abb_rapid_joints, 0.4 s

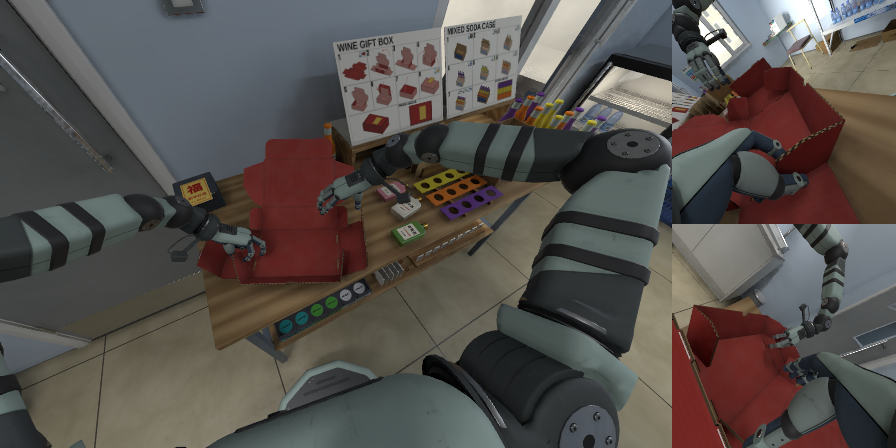R joints 129 49 46 103 20 -37 -108, 497 -142 936, 17 17 -97, 0 99 17, 81, tips 13 -10 103, 18 88 104, 3 90 105, -10 90 102. L joints 117 31 39 90 16 -47 -98, 480 124 838, -18 0 -98, 1 100 0, 18, tips 18 -26 106, 18 -35 97, 3 -77 105, -7 -24 65. Torso joints 641. Base. Camera 127 -22 1368, 59 -17 -79, -28 -96 0
T_ROB_R: MoveAbsJ [128.8,48.7,46.1,102.8,19.8,-37.2,-107.9], vmax, fine, tool0;
T_ROB_R: g_MoveTo 80.6;
T_ROB_R: Set_thumb [12.6,-9.8,103.4];
T_ROB_R: Set_index [17.9,88.5,104.5];
T_ROB_R: Set_middle [2.8,89.6,105.1];
T_ROB_R: Set_ring [-10.3,90.0,102.1];
T_ROB_L: MoveAbsJ [117.1,31.0,38.9,90.0,16.1,-46.7,-98.5], vmax, fine, tool0;
T_ROB_L: g_MoveTo 17.6;
T_ROB_L: Set_thumb [18.4,-25.8,106.0];
T_ROB_L: Set_index [17.8,-35.4,97.3];
T_ROB_L: Set_middle [3.4,-76.6,105.3];
T_ROB_L: Set_ring [-7.2,-23.8,65.2];
Set_torso [641.4];
Set_base [0.0,0.0,0.0];

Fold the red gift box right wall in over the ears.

T_ROB_R: MoveAbsJ [125.8,50.6,48.1,98.3,16.7,-45.6,-105.6], vmax, fine, tool0;
T_ROB_R: Set_thumb [12.7,-9.9,103.7];
T_ROB_R: Set_index [17.8,88.9,104.6];
T_ROB_R: Set_middle [2.9,89.9,105.1];
T_ROB_R: Set_ring [-10.2,89.4,102.2];
T_ROB_L: MoveAbsJ [117.0,30.9,38.9,90.0,16.1,-46.7,-98.5], vmax, fine, tool0;
T_ROB_L: g_MoveTo 3.0;
T_ROB_L: Set_thumb [20.3,-41.5,101.0];
T_ROB_L: Set_index [13.2,-24.3,87.7];
T_ROB_L: Set_middle [3.4,-76.5,105.3];
T_ROB_L: Set_ring [-7.2,-23.3,65.8];
Set_base [-0.1,0.0,0.0];
